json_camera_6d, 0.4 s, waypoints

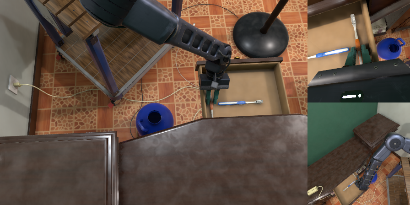R 241 -7 1110, 3 79 61, -100 4 0, 18. Camera 1636, -1 -31 -95
{"arm": {"position": [0.241, -0.007, 1.110], "rotation": [0.025, 0.611, -0.791, -0.999, 0.040, -0.001], "gripper": 0.018}}

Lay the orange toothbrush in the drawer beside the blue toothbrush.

{"arm": {"position": [0.242, -0.013, 1.098], "rotation": [0.025, 0.611, -0.791, -0.999, 0.040, -0.001], "gripper": 0.027}}
